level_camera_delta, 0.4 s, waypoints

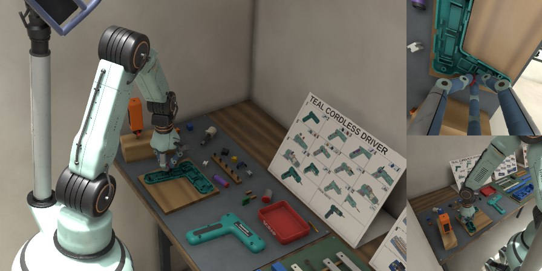R -119 1215 1476, 3 100 1, -94 3 -33, 4, tips 0 -11 147, 8 5 147, -9 5 146. Base. Camera 1263, 0 59 80, 100 0 0

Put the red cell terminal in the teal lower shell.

R509507493500500500496t500508496i493494496m507494495 B500500500
